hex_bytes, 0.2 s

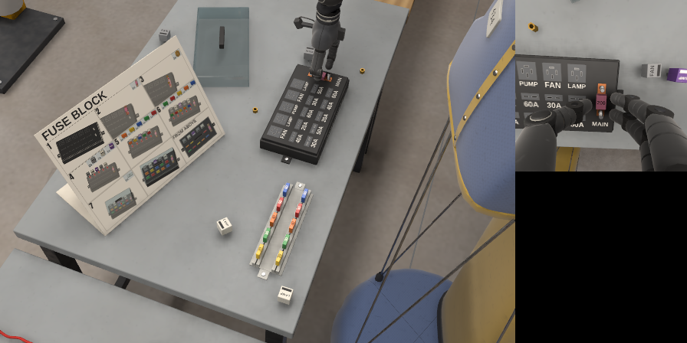R 178 1171 1187, 0 100 0, 37 0 93, 29, tips 0 -27 176, 15 25 178, -15 25 178. Base. Camera 1251, 0 81 58, 100 0 0

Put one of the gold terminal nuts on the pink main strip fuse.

7FF808717800800800CCC80080580D800800800800800800800800800
